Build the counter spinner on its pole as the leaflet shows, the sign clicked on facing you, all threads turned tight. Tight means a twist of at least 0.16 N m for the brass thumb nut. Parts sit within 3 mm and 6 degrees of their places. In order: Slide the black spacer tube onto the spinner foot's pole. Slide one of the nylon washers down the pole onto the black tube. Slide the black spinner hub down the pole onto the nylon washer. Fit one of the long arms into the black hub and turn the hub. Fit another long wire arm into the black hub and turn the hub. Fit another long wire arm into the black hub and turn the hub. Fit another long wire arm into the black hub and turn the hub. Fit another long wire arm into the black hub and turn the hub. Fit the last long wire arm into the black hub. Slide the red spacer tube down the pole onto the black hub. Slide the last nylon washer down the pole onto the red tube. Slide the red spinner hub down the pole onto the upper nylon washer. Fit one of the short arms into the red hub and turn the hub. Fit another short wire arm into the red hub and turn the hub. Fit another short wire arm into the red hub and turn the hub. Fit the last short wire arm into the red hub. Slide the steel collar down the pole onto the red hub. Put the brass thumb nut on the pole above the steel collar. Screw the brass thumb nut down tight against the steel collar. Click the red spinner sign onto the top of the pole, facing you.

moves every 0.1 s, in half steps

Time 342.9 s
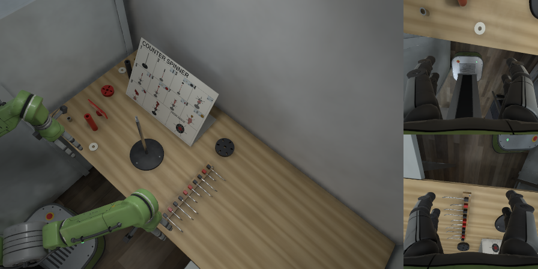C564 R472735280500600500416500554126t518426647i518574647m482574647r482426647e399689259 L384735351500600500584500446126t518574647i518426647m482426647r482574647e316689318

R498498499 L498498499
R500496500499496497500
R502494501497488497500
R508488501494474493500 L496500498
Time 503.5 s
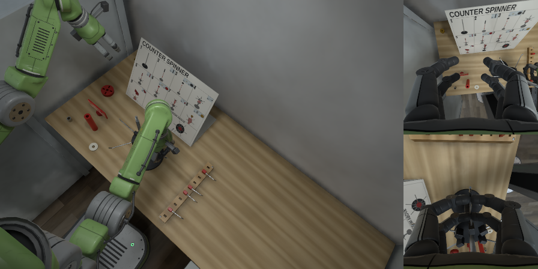C564 R476734341496599489436489424000t519493630i518507630m482507630r482493630e450684277 L432673411525594523567500426044t518530647i518470646m482470646r482530646e382656342

R494508489500512500500t499509494i501485489m501487493r501514492
R496504490500510500500t499510493i501484488m501486492r501515491
R500500496500504500500i501483487m501485491r501516490
R503500499498496499500t500510492m501485490r501516489
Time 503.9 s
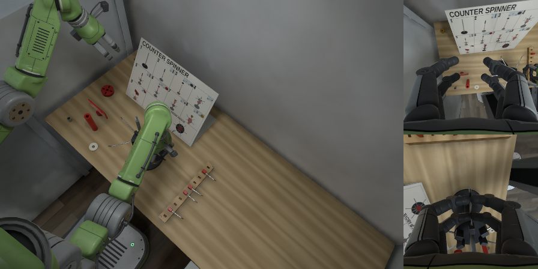C564 R475735340495599489432489428000t518493630i518507630m482507630r482493630e450686276 L432672411525594523567500426044t518530647i518470646m482470646r482530646e382656342

R504500502499492497500i501483487m501485490r501516490
R504500502501492498500
hold
R503498499500498500500t500507495i501487491m501489494r501511493
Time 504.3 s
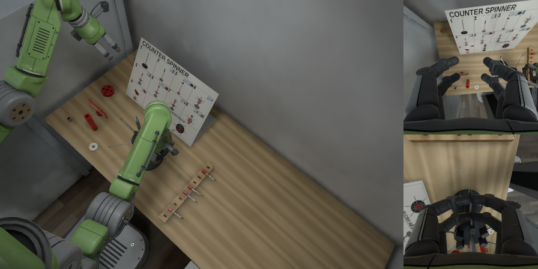C564 R476736341496599489435489425000t518493630i518507630m482507630r482493630e450685277 L432673411525594523567500426044t518530647i518470646m482470646r482530646e382656342

Rt500508494i501487490r501511493
Rt501509494i501485489m501487493r501513492
Rt500507495i501488491m501489494r501511493 L500500496
Rt500502498i500496497m500496498r500504498 L495508491499496502500
Rt500499500i500501500m500501500r500499500 L489518485500490504500
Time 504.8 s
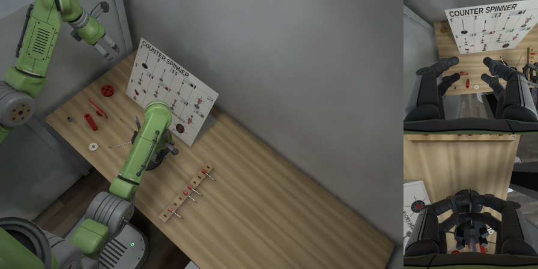C564 R476735341496599489435489425000t518493630i518507630m482507630r482493630e450685277 L432673411525594523568500426044t518530647i518470646m482470646r482530646e382656342

Rt500498500e501502503 L479536476500480506500e492520473
R500498496t500498500i500502500m500502500r500498500 L470552468501470509500
R499494497t500497500i500503500m500503500r500497500 L461568463502462512500
R499490497t500496500i500506500m500506500r500494500 L455578458504458512500
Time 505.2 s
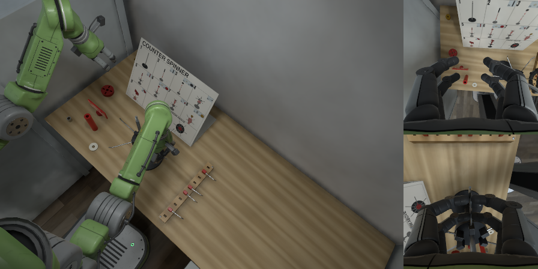C564 R476735341496599489435489425003t518490630i518509630m482509630r482491630e450685277 L426684405514595528581505442044t518530647i518470646m482470646r482530646e379664333

R498484499 L450582458506456511500
R500476500 L449584460510456508500
R506466500t500499501i500502501 L449584462515456506500
R514464497499498502500 L450586463517458505500
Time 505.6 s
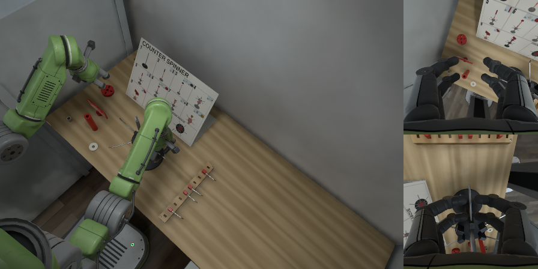C564 R477731341496599489435489425010t518487630i518513630m482514630r482486630e450682278 L416699398500594535594512467044t518530647i518470646m482470646r482530646e372677321

R531470487499494502500 L454586464521458502500
R554480474500492500500 L456588465524460499500
R575496464500490500500 L461590464528460496500
R593508458501486498500 L463592463530462495500
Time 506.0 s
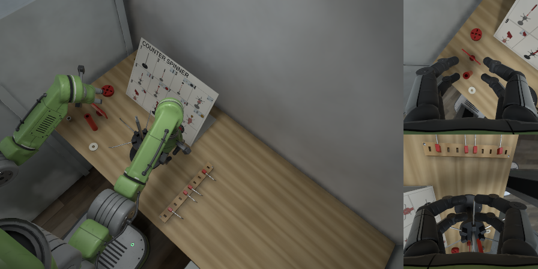C564 R485726337496599488438488422012t518486631i518514631m482514630r482486630e454679277 L406718391488587548599515499044t518530647i518470646m482470646r482530646e362691307

R602514457503484497500 L468590463532464491500
R601516459504482495500 L473586465532466489500
R600520461506480491500 L479574472528474490500
R599522463506480490500 L483556478521482491500
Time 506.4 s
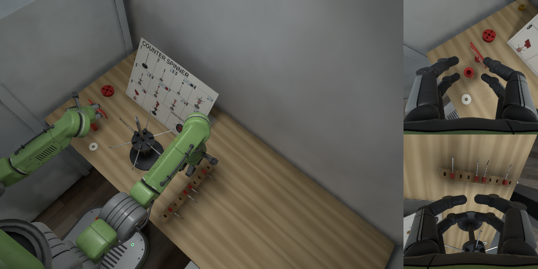C564 R509730328500600491450492414012t518486631i518514631m482514630r482486630e461680275 L399738384478574563596504528044t518530647i518470646m482470646r482530646e352698298

R590520465506482490500 L488534487513488495500
R576516468506484490500 L494516493
R553510476506488490500 L497504497503498499500
R532506485505492493500
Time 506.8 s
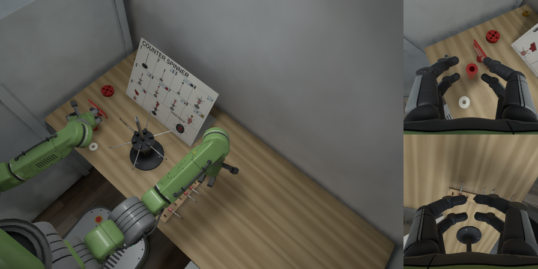C564 R526734322506600495460498408012t518486631i518514631m482514630r482486630e466682273 L398743382476571567594500534044t518530647i518470646m482470646r482530646e350699296

R514502493
L498500499
hold
hold
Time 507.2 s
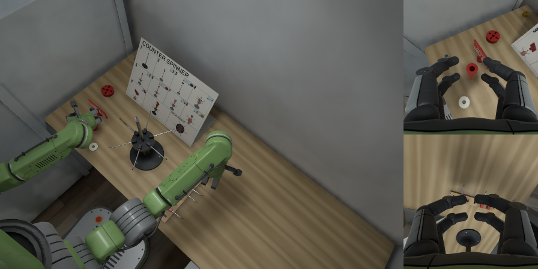C564 R528735321507600496461500408012t518486631i518514631m482514630r482486630e467683272 L398743382476571567594500534044t518530647i518470646m482470646r482530646e350699296

hold
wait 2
L497500501
hold
hold
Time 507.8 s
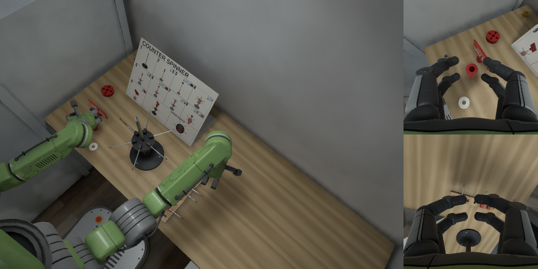C564 R528735321508600496461500408012t518486631i518514631m482514630r482486630e467683272 L398743383476571567594500534044t518530647i518470646m482470646r482530646e350699296

hold
L499506502
L498514506
L495526511
L494534515
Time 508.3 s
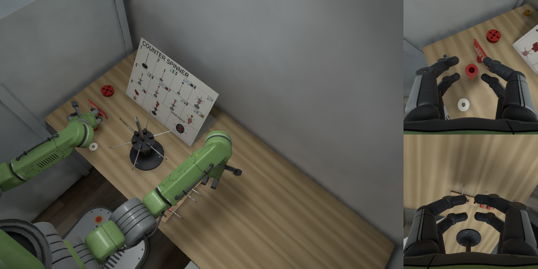C564 R528734321508600496461500408012t518486631i518514631m482514630r482486630e467683272 L398746384476571567594500534044t518530647i518470646m482470646r482530646e351700297

L497534514
L495530511
L497518507
L496510500
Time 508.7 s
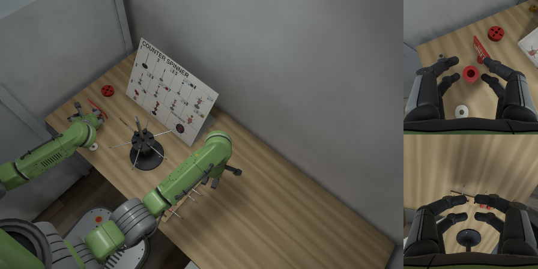C564 R528735321508600496461500408012t518486631i518514631m482514630r482486630e467683272 L397752387476571567594500534044t518530647i518470646m482470646r482530646e352701297

hold
L498500499
hold
L498500499
Lt500497500i500502500m500503500r500497500
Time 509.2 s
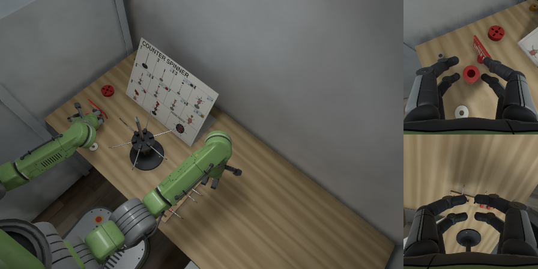C564 R528735321508600496461500408012t518486631i518514631m482514630r482486630e467683272 L397753387476571567594500534044t518530647i518470646m482470646r482530646e352701297

Lt500491500i500508500m500508500r500492500
Lt500488500i500511500m500511500r500488500
Lt500495499i500507499m500507499r500493499
Lt500484494i500523492m500523492r500477492
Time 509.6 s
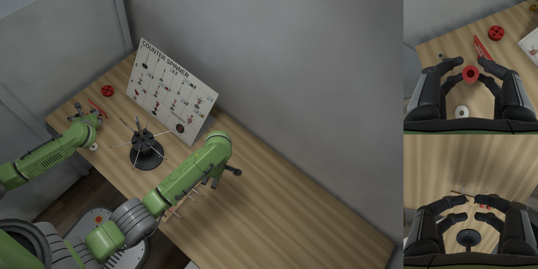C564 R528734321508600496461500408012t518486631i518514631m482514630r482486630e467683272 L397753387476571567594500534025t518520646i518480646m482480646r482520646e352701297

Lt500498500i500502500m500503500r500497500
Lt500494498i500507498m500510497r500490497
Lt500490496i500514494m500524490r500476490
Lt500503502i500495503m500501501r500499501
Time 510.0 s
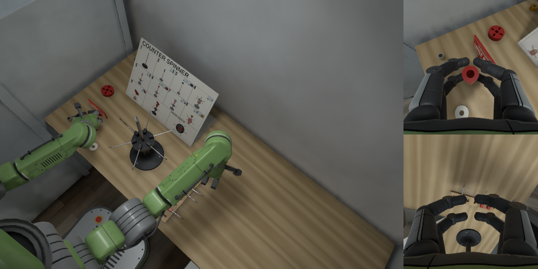C564 R528735321508600496461500408012t518486631i518514631m482514630r482486630e467683272 L397753387476571567594500534000t518509642i518494641m482482646r482518646e352701297

Li500492504r500500501
hold
Lt500504501m500502500
hold
L498498499m500503499r500498500
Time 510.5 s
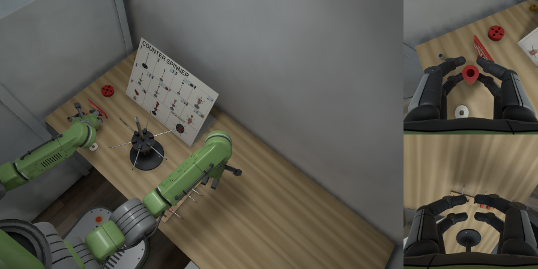C564 R528735321508600496461500408012t518486631i518514631m482514630r482486630e467683272 L397753387476571567594500534019t518518647i518483647m482480647r482519647e352701297

L498492499
L498484499m500503499
L498466499m500503499r500497499
L498452499m500504499r500496499
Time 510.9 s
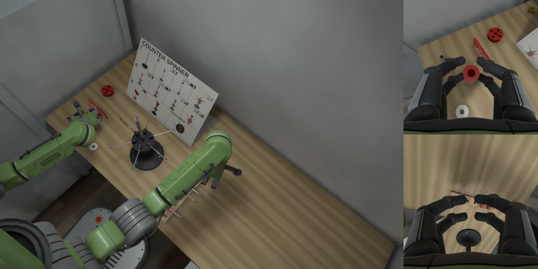C564 R528735321508600496461500408012t518486631i518514631m482514630r482486630e467683272 L397751387476571567594500534020t518518647i518482647m482481647r482520647e352701297

L498454499
L498464499m500504498
L498482499r500496498
L498494499m500504498
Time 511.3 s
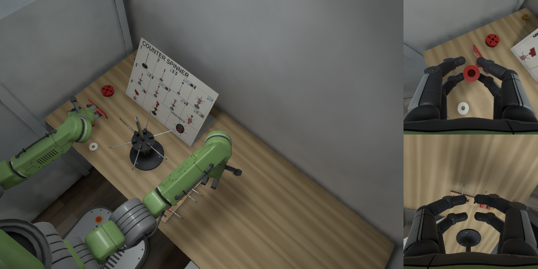C564 R528734321508600496461500408012t518486631i518514631m482514630r482486630e467683272 L397742387476571567594500534020t518518647i518482647m482481647r482519647e351700297

Lr500495498
Lm500505499
hold
L501496498
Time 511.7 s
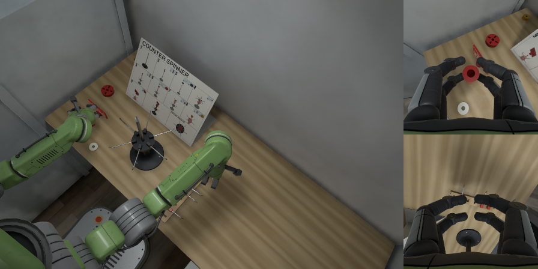C564 R528735321508600496461500408012t518486631i518514631m482514630r482486630e467683272 L397742387476571567594500534020t518518647i518482647m482481647r482519647e352700297

L506488500498502499500r500495499
L514478502496506500500
L528458505494512500500r500494499
L542438504492518499500m500506498
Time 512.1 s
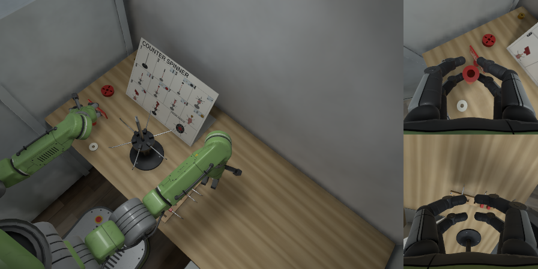C564 R528734321508600496461500408012t518486631i518514631m482514630r482486630e467683272 L401737388479572566596501530020t518518647i518482647m482481647r482519647e353699299

L551420501492524499500
L555412497492528499500r500494498
L557404493493528497500
L555406488493528497500
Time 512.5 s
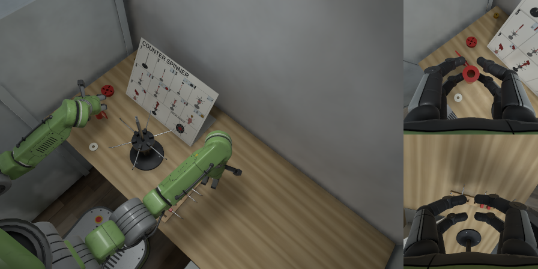C564 R528735321508600496461500408012t518486631i518514631m482514630r482486630e467683272 L411722388490576564599501513020t518518647i518482647m482481647r482519647e359694303

L555406481494528498500m500507498
L555406477494530498500
L554408473496530498500
L555408471499530497500
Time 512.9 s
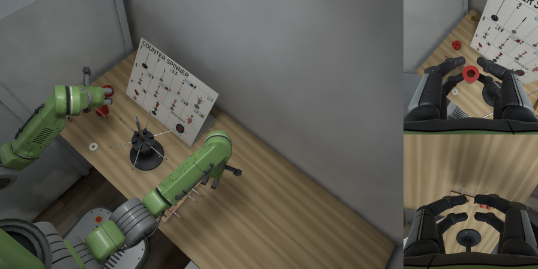C564 R528735321508600496461500408012t518486631i518514631m482514630r482486630e467683272 L425700383507579561599500489020t518518647i518482647m482481647r482519647e365688307

L557410467500530496500
L556414464502532496500r500493498
L556418463503534497500
L558420459504534495500m500508498r500493497
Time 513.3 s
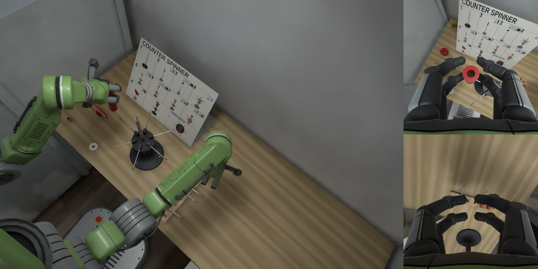C564 R528735321508600496461500408012t518486631i518514631m482514630r482486630e466683272 L438682376523577559594498466020t518518647i518482647m482481647r482519647e371681309

L560424458506534496500
L561430456509536495500
L556440458509534495500m500508497
L547452465509528495500
